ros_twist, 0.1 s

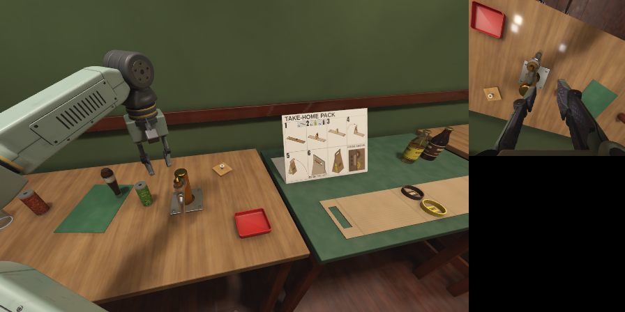R 679 104 1040, 1 1 -100, -32 95 1, 38. Base. Camera 240 -19 1363, 78 -18 -60, -22 -98 0

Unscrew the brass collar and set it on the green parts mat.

twist: {linear: {x: -0.062, y: -0.100, z: -0.029}, angular: {x: 0.03, y: 0.03, z: -0.73}}
gripper: {position: 0.038}
cmd_vel: {linear: {x: 0.000, y: 0.000}, angular: {z: 0.00}}
